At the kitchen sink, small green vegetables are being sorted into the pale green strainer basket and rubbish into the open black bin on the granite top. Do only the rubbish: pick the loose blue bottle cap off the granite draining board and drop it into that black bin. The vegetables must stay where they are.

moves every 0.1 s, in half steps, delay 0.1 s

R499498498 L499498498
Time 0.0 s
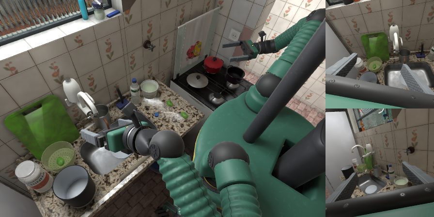C551 R597657479401511487487498599110e661589438 L464627333432554550572536559110e550613236

R494504497501500497500
R485512494501502493500
R468524492502504487500
R453538490503504480500
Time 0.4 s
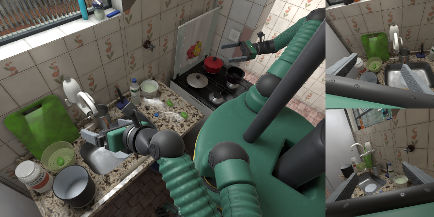C551 R595659478402514488488498599110e661588438 L464627333432554550572536559110e550613236

R435554486504506475500
R424566483505506472500
R419570481505506472500
R419572481505506472500
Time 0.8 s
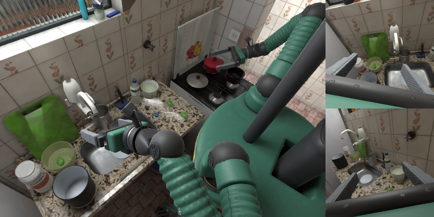C551 R581672475405531492491497600110e655584440 L464627333432554550572536559110e550613236

R419574479503504473500
R421574478502502476500
R423576477501502477500
R425578476501500477470
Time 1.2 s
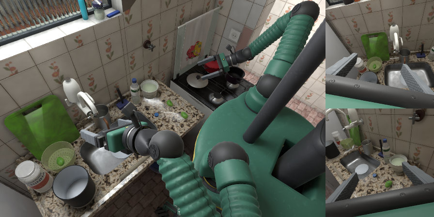C551 R564687471412547495492496600110e648586445 L463627333432554550572536559110e550613236

R425576473502498478500
R427576472501498481500
R427576472500496484500 L502498499
R427576472499494487500e467578548
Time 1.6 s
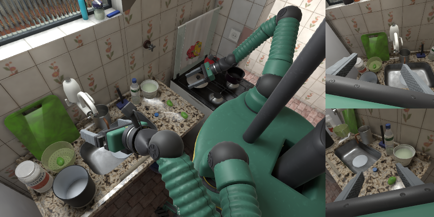C551 R548704465419558494490497599080e640595455 L463627333432554550572536559110e550613236

R428576474499494487500e467586544
R428578474500494488500
R428578474500492491500
R429578475500492491500
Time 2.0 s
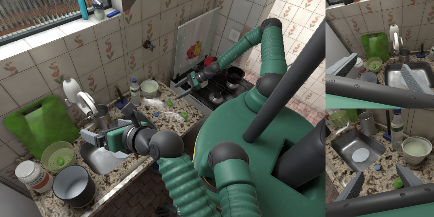C551 R532721459425565489484499599080e633612464 L463627333432554550572536559110e550613236

R432576476500492491500e435578518
R436572476501494493500e409554509 Le497504499
R445564480502494495500e398526502
R456552486503496496500e400516494
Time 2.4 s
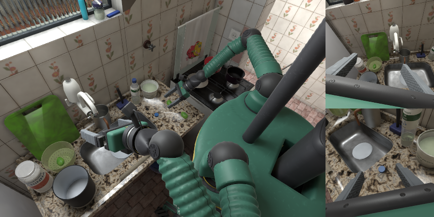C551 R518737453429569483478501598080e618628468 L463627333432554550572536559110e550614236

R467538491503496496500e434516493
R478524494e463514495
R491512496502500499500e485510497
R498502501502500499500e497504499
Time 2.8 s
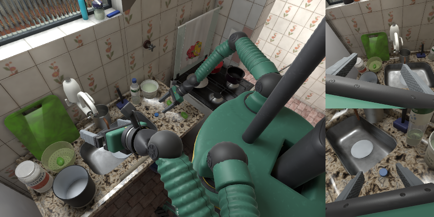C551 R512745450432571482475501597080e603632467 L463627333432554550572536559110e550614236

R501498502
hold
hold
hold
hold
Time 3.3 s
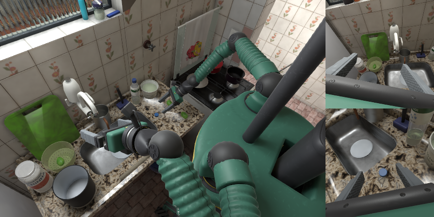C551 R512746451432571482475500597080e603633467 L463627333432554550572536559110e550614236

R504494500
hold
hold
hold
R497506499500500500468
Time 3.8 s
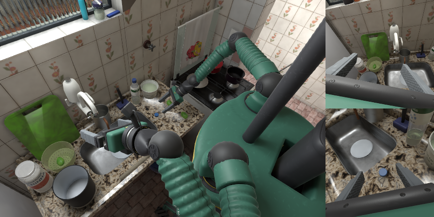C551 R512745451432571483475500597080e603632467 L463627333432554550572536559110e550614236

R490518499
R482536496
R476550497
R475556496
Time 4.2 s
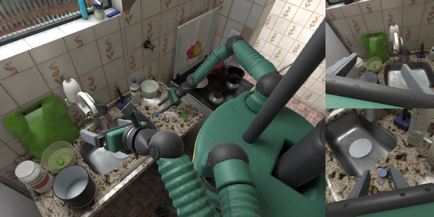C551 R509751450432571482475500597048e600636466 L463627333432554550572536559110e550614236

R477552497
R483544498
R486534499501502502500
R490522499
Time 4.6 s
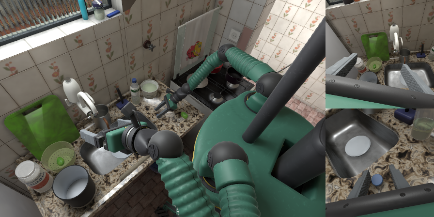C551 R504762449432571482475501597048e593646463 L463627333432554550572536559110e550614236

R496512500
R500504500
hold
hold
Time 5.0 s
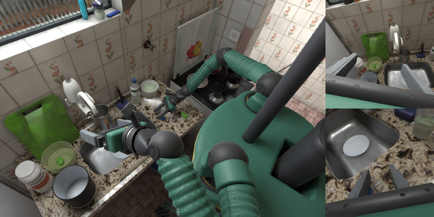C551 R503765449431571483476500597048e592650462 L463627333432554550572536559110e550614236

R504486500
R510476497
R527464487e517466514
R544462476e510450513
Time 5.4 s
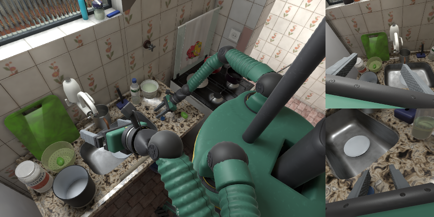C551 R504762449431571483476500597048e594649463 L463627333432554550572536559110e550614236

R551480472e509462509
R546504472
R529522477500498500500
R511530487
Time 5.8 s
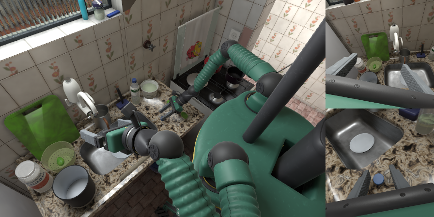C551 R513760444431571483476500597048e595642464 L463627333432554550572536559110e550613236

R501524493
R499514498
R499506498
hold
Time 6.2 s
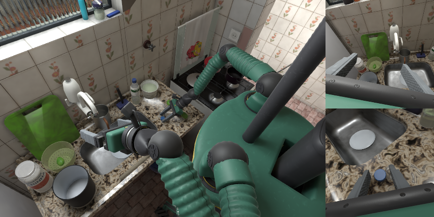C551 R513765442432571483475500597048e595646463 L463627333432554550572536559110e550613236

hold
hold
R502496499500500500460
R502496499500500500460
R503496501500500500460
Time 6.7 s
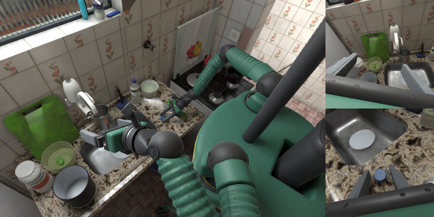C551 R513765442432571483475500597047e594647463 L463627333432554550572536559110e550614236

R503498501500500500467
hold
hold
R502496499
R502488499
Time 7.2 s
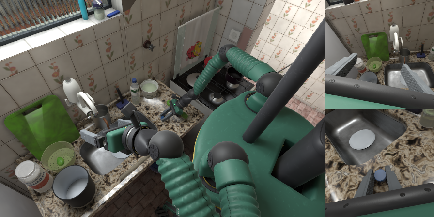C551 R513765442432571483475500597028e595647463 L463627333432554550572536559110e550613236

R501476497
R497458495
R492442490
R489434483
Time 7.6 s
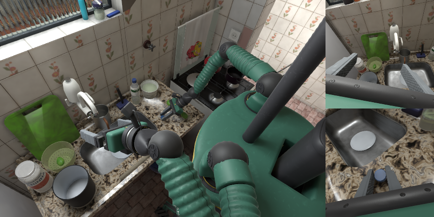C551 R513760442432571483476500597028e594642464 L463627333432554550572536559110e550613236

R484438479
R485454481
R489472485
R496486493
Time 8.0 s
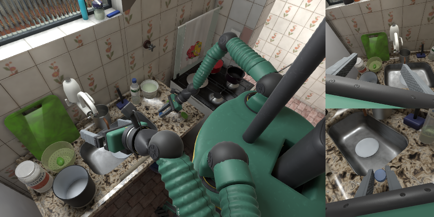C551 R510749439432571483475500597028e589630463 L463627333432554550572536559110e550613236

R501494497
hold
hold
hold
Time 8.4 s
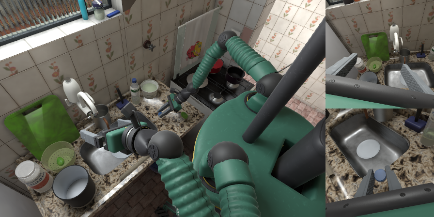C551 R509747437432571483475500597028e588628462 L463627333432554550572536559110e550613236

B500503504
B501511517
B502522533
B502532548
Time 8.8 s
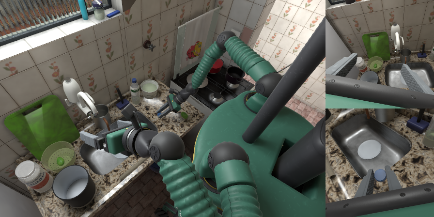C551 R506747435432571481473500596028e584629461 L463626330431554548571537560110e551613233

B502539559
B502543565
B502543564
B502538558
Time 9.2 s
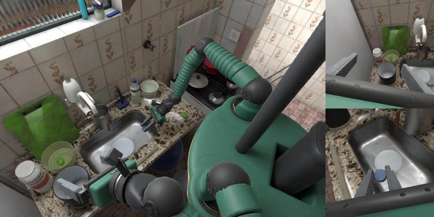C551 R481748405436571470457500590028e553628443 L456627294424554536560536571110e560614214

B502530548
B502520533
B501509515
hold
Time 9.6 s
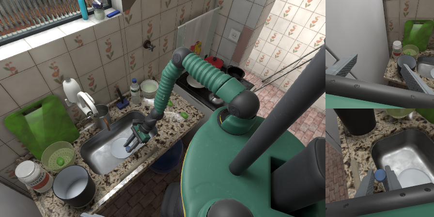C551 R465747374442572462445499583028e531628426 L455628260420554526549535580110e570613199

hold
hold
hold
hold
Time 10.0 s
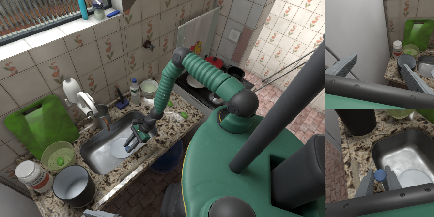C551 R465747377441571461444500583028e532629426 L457626264419554525549537579110e570613199

R496494487498498500500 L500500488 B500500500
R491490483496496499500 L501498496
R476480476494492499500
R460468466492490499500
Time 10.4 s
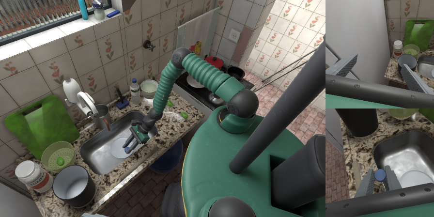C551 R464747374442571459443501582028e532630426 L456627261419554525548536580110e570613199

R442454459496488499500
R433442452500488498500
R434434444504490497500
R440432435503492495500
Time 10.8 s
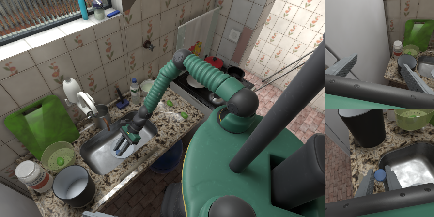C551 R452738365447570452437505577028e532632427 L456627262419554525548536580110e570613199

R449432425505492495500
R452434423507492495500
R452438419509496494500e442438421
R446444422509502494500
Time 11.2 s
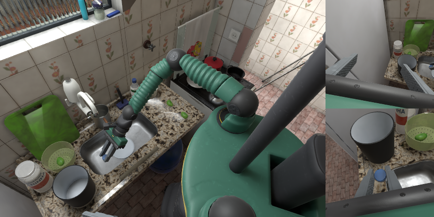C551 R441725351453574452432504573028e524626418 L456627262419554525548536580110e570613199

R433454428508510501500
R420468434505514505500
R413484440498516512500
R416504447492516515500
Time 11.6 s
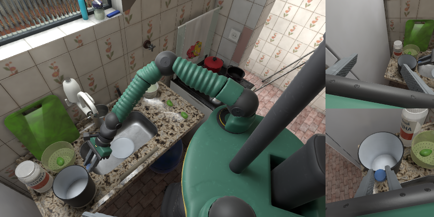C551 R427716335451577458436501577028e512617398 L456627262419554525548536580110e570613199

R432516457491512518500
R450522466491508516500
R468518477492504513500
R482514487495502509500
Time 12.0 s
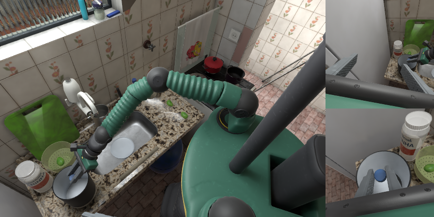C551 R412719324441569458442500582028e507623382 L456627262419554525548536580110e570613199

R493506495
hold
hold
hold
